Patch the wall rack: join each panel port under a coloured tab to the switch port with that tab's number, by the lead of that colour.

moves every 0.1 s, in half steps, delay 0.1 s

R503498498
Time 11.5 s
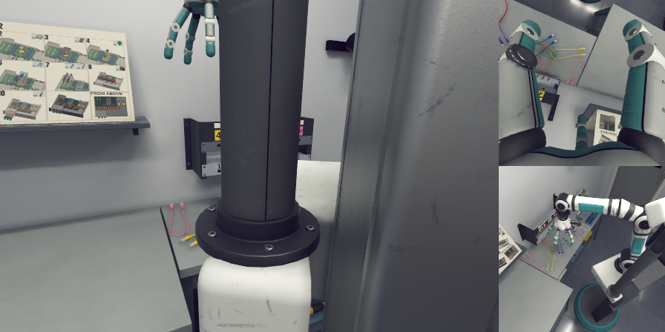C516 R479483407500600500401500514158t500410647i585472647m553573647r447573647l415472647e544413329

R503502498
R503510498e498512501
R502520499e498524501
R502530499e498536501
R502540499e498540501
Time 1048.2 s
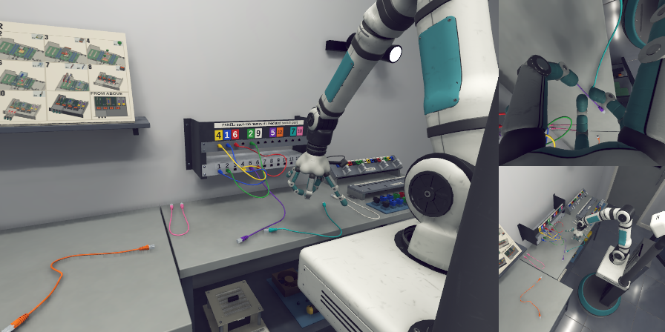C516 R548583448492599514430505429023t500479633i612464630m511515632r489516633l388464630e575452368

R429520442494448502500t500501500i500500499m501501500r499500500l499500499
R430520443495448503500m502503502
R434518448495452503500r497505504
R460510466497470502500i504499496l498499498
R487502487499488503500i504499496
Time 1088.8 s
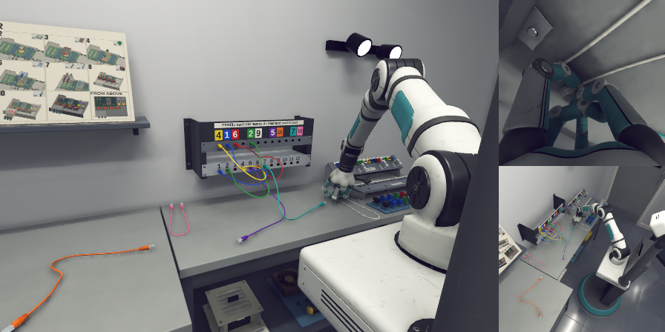C516 R598614515492597521408500461022t500481633i486505615m511515633r489516633l520508590e593494420

R500498507
hold
hold
hold
Rt500510508m495493501r505493501
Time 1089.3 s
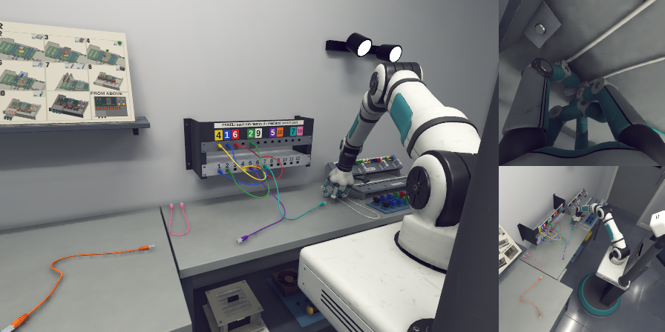C516 R597614518492597521408500461022t500481633i486505615m511515633r489516633l520508590e593496421

Rt500513503
Rt500519494m495493501r505493501
R498504497t500503502m495493500r505492499
Rt500520491m494491496r504491499
Rt500523486m494491496r503490498
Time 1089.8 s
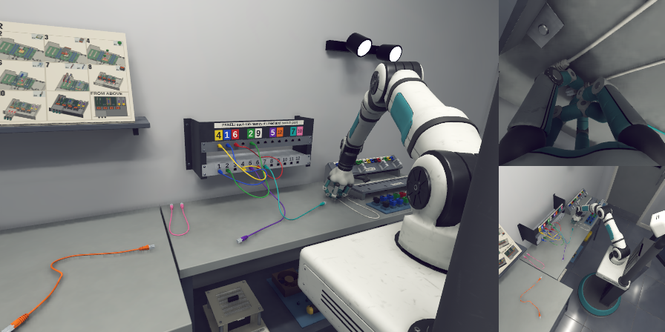C516 R598613518492597521408500462009t500490638i486505615m507510635r492514637l520508590e593495420

Rm493489493r503488495
Rm493487491r503485493
Rt500520484
hold
hold
R493514497498502501500t500516487
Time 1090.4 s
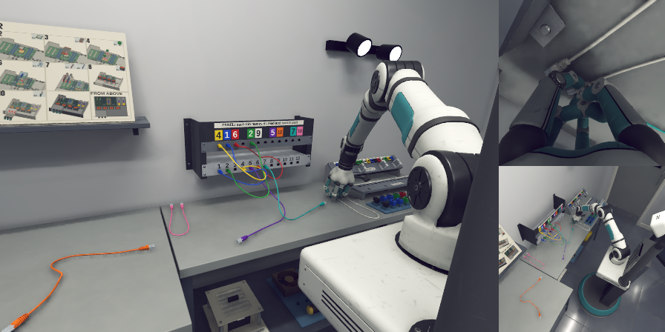C516 R598612518492597521408501462007t500493641i486505615m506510638r493514640l520508590e593495420

hold
R492508496
R494500494m493488491
R497492492
R499486491498498501500
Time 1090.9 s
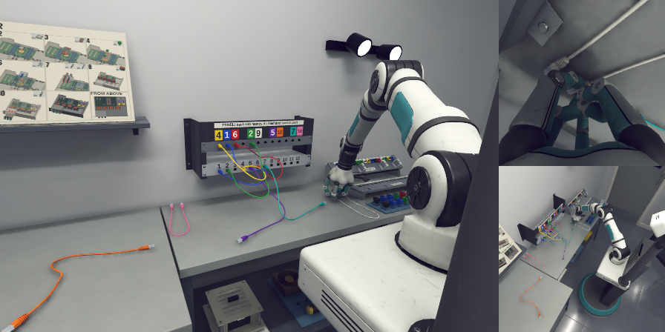C516 R597612518492597521407500463007t500493641i486505615m506509638r493514640l520508590e592495420

R502480492
R503478491
hold
R501494497
hold
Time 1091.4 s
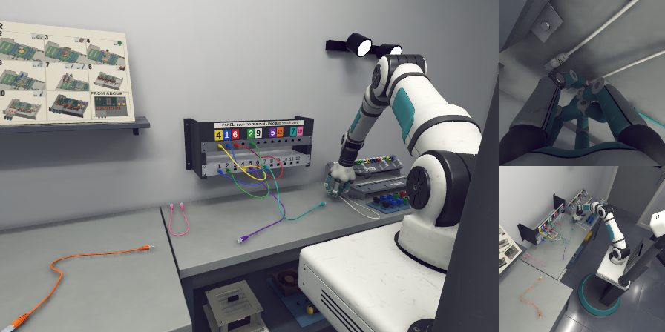C516 R597608516491597520408499462006t500492642i486505615m506508638r492513640l520508590e593492418

hold
R499490496
R500480493
R500470490501500497500
R502464489
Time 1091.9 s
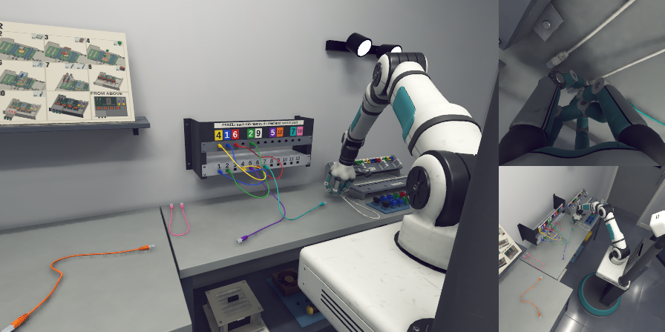C516 R597607516491598520408499462006t500492642i486505615m506508638r492513640l520508590e593491418

R501454487502500496500
R502444484502500496500
R501434480501500494500
R503428479501498494500
R503418479501498494500
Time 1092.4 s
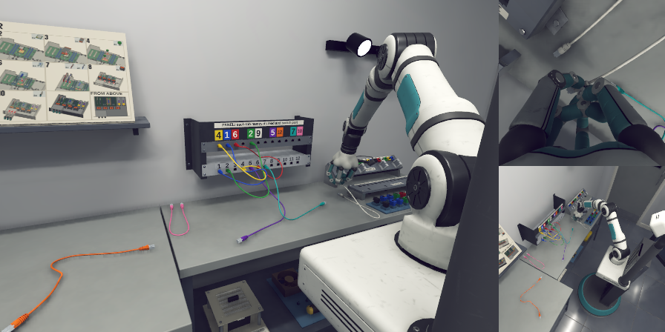C516 R598592512495597522408504462006t500493642i486505615m506509638r492513641l520508590e591481411

R501408477503498493500
R501398477503498493500
R501390477503498493500
R504388481506498494500
R503386483506498494500
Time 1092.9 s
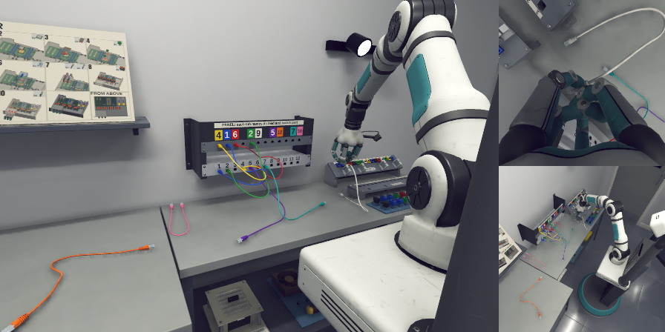C516 R599566507501597525409511460006t500492642i486505615m506508638r492513640l520508590e589468398

R503386486506498494500
R502386489507498496500
R500386490507496496500
R500386493507496496500
R496388493508496497500
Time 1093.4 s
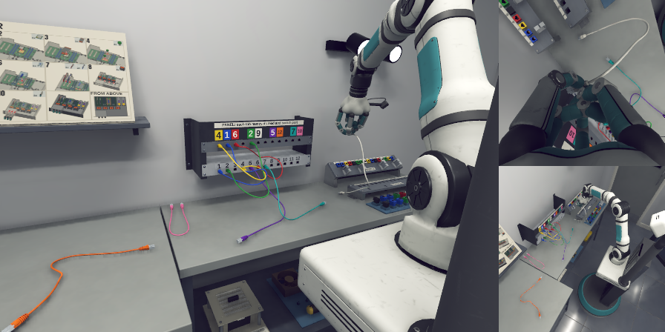C516 R600536504504595531411518459006t500492642i486505615m506508638r492513640l520508590e587459385

R493394490509496499500
R485402486507496500500
R480410482506496498500
R473420477506494498500
R467428472506494501500
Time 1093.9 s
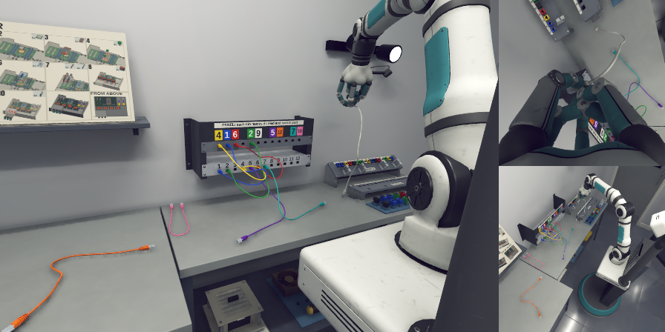C516 R596509501505592538412522457006t500492642i486505615m506509638r492513641l520508590e586455377

R459438465506494501500
R453448459506492501500
R445458455504492502500
R441466453502492503500
R438478451499492503500
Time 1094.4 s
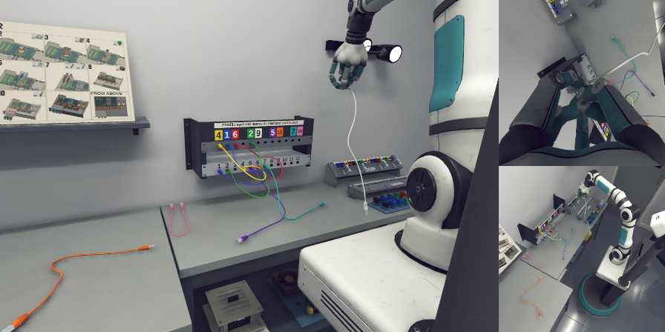C516 R583495491501591542415523452006t500492642i486505615m506508638r492513640l520508590e583451365

R434488448499492503500
R431496448501492504500
R432502449499492506500
R436506452498492504500
R436508456498492504500
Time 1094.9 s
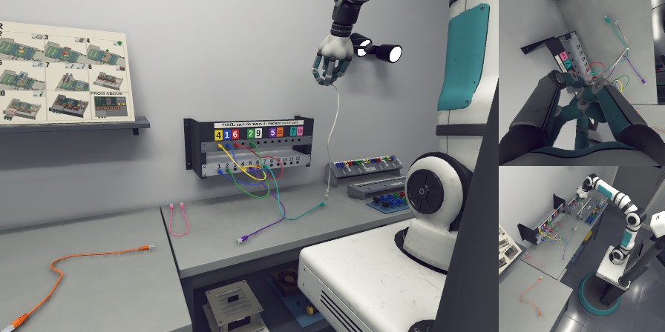C516 R566494479496590542418521447006t500492642i486505615m506508638r492513640l520508590e582449352

R441506460498494504500
R446506464498494504500
R455508470498496504500
R462508475498496504500
R467508479498496504500
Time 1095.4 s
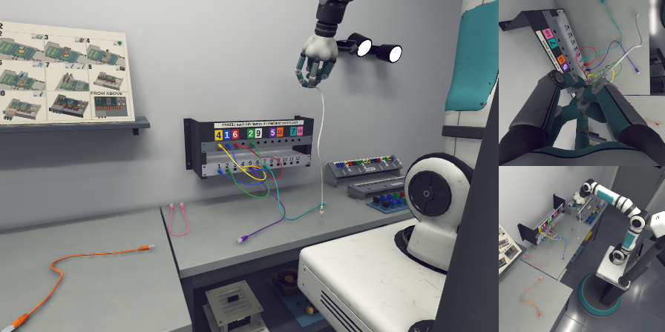C516 R551496469491591541420518442006t500492642i486505615m506508638r492513641l520508590e582448346

R472506483
R478504486498498504500
R482504488
R488502489498498501500
R493502493
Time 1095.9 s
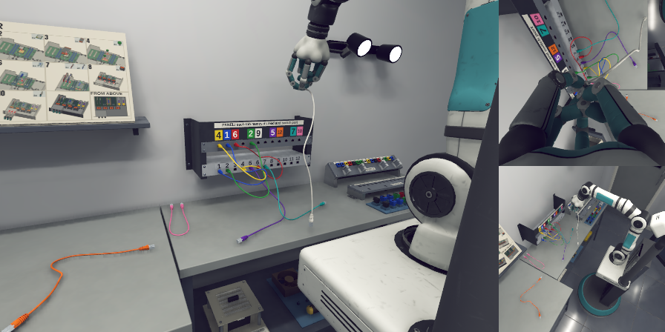C516 R542498464488591539421515440006t500492642i486505615m506508638r492513640l520508590e583448344

R498500497
hold
hold
hold
hold
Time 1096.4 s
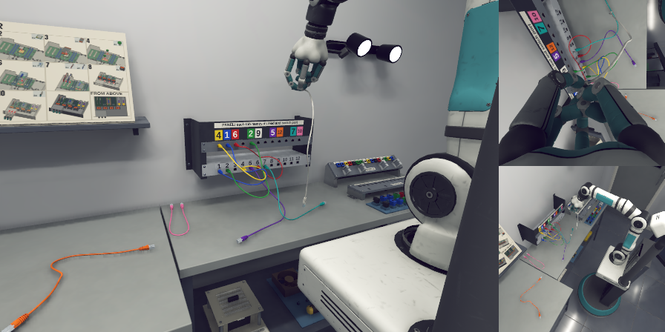C516 R541498464488591539422515440006t500492642i486505615m506508638r492513640l520508590e583448344

hold
hold
R504498499
hold
hold
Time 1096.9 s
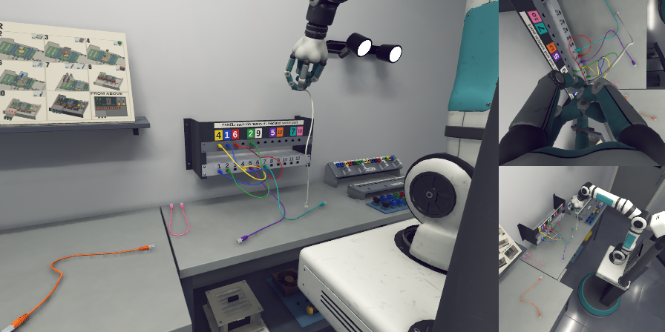C516 R542498464488591539422515440006t500492642i486505615m506508638r492513641l520508590e583448344

hold
hold
hold
hold
hold
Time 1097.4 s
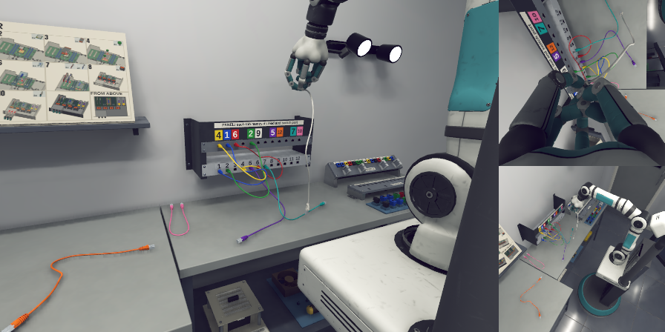C516 R542498464488591539422515440006t500492642i486505615m506508638r492513640l520508590e583448344

hold
hold
hold
hold
hold
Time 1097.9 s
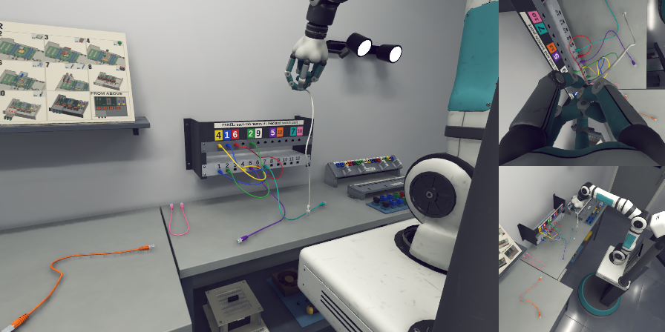C516 R542498464488591539422515440006t500492642i486505615m506508638r492513640l520508590e583448344

hold
hold
hold
hold
hold
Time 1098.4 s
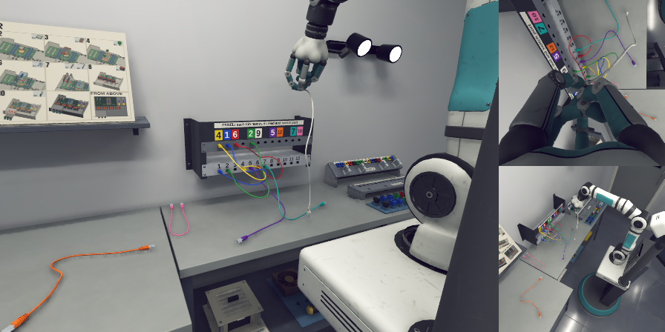C516 R542498464488591539422515440006t500492642i486505615m506508638r492513641l520508590e583448344

hold
hold
hold
hold
hold
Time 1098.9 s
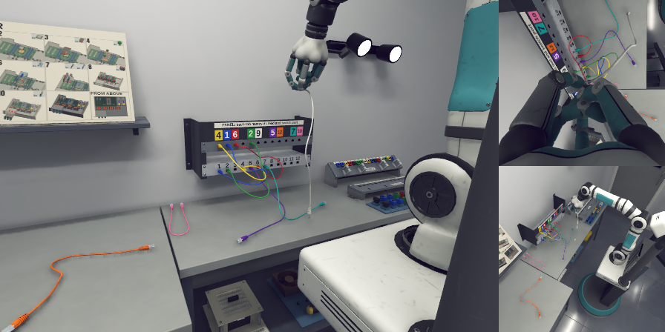C516 R542498464488591539422515440006t500492642i486505615m506508638r492513640l520508590e583448344

hold
hold
hold
hold
hold
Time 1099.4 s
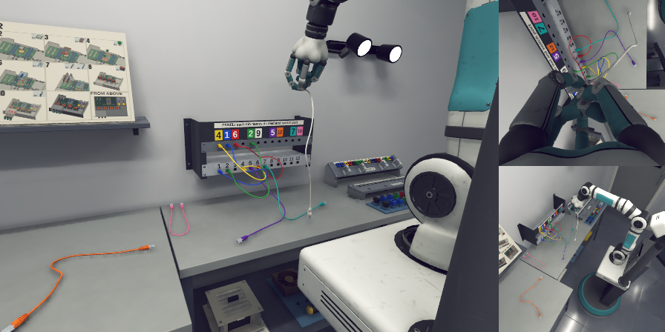C516 R542498464488591539422515440006t500492642i486505615m506508638r492513640l520508590e583448344

hold
hold
hold
hold
hold
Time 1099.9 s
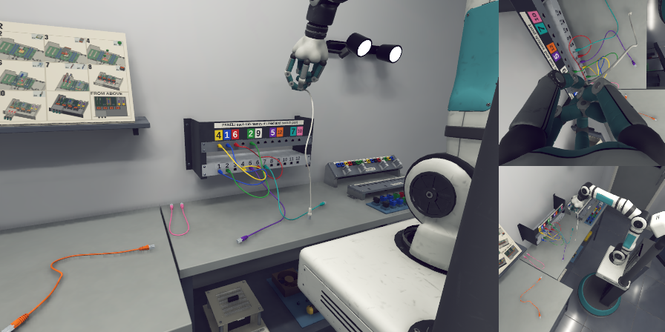C516 R542498464488591539422515440006t500492642i486505615m506508638r492513641l520508590e583448344

hold
hold
hold
hold
R501502494
R500506490
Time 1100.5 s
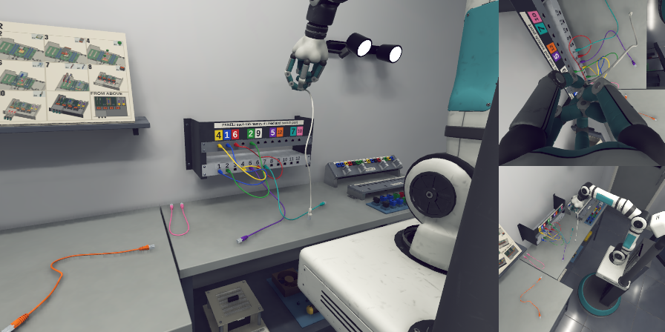C516 R542498464488591539422515440006t500492642i486505615m506508638r492513640l520508590e583448344

R499510481
R499514477498498501500
R499514477
R499514481
R497514488498500501500
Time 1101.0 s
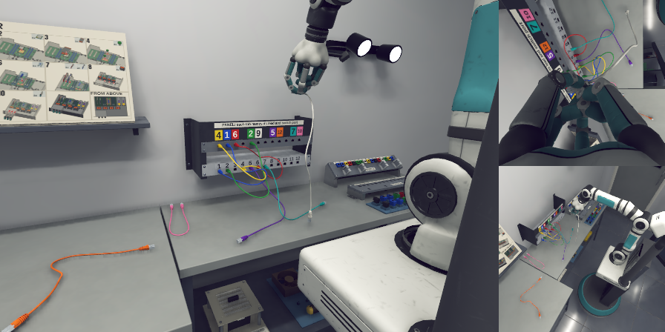C516 R541501460487592538422514439006t500492642i486505615m506508638r492513640l520508590e584448340

R495516496
R491516508498500501500
R488514518
R481512530498500501500
R476508536
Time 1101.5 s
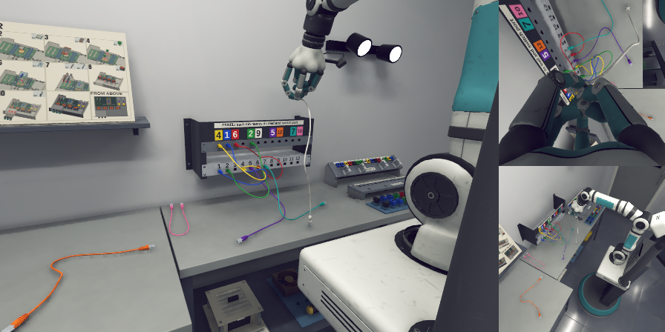C516 R538506460486592537422513439006t500492642i486505615m506508638r492513641l520508590e583448342

R473510538498498501500
R473512538498498501500
R473518538
R473524538498500501500
R473532538498498501500
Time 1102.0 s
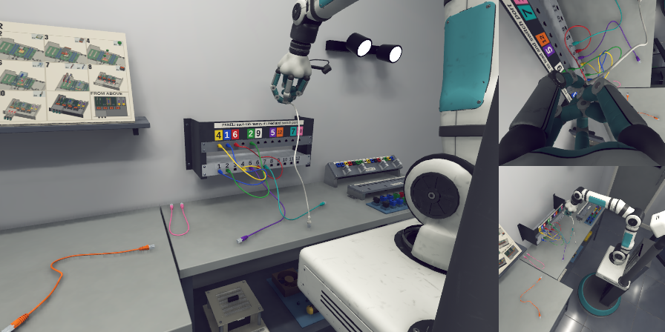C516 R531509470486593535422512438006t500492642i486505615m506508638r492513640l520508590e579449354

R473540535498498501500
R477548530499500506500
R483554521501502509500
R491558516505504511500
R493558512507504514500
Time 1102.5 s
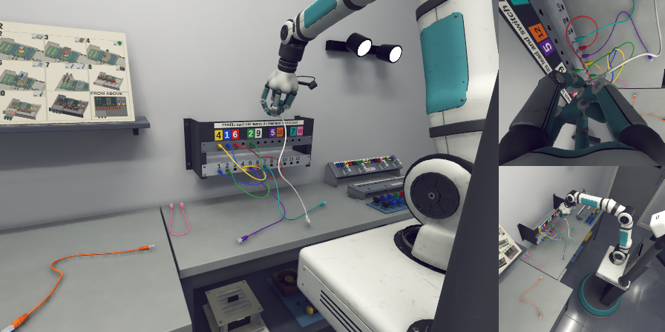C516 R523521479483593534422508438006t500492642i486505615m506508638r492513640l520508590e574451364

R494560509506504515500
R492560510505504514500
R493554512504504509500
R495546513504504507500
R494536516503502505500
